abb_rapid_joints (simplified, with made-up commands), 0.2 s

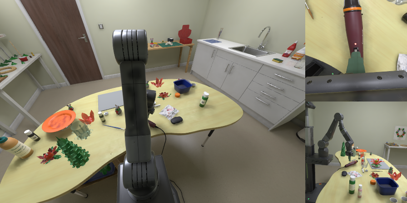R joints 7 37 105 13 33 -68, 459 -87 93, 9 11 -99, 77 -64 0, 0. Torso joints 448. Base. Camera -87 -17 738, 73 -15 -66, -20 -98 0
MoveAbsJ [7.1,37.5,105.3,12.6,33.3,-67.5], v10, fine, tool0;
g_MoveTo 0.0;
Set_torso [448.3];
Set_base [0.0,0.0,0.0];

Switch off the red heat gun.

MoveAbsJ [7.0,40.2,105.5,13.4,30.7,-68.7], v150, fine, tool0;
g_MoveTo 0.1;
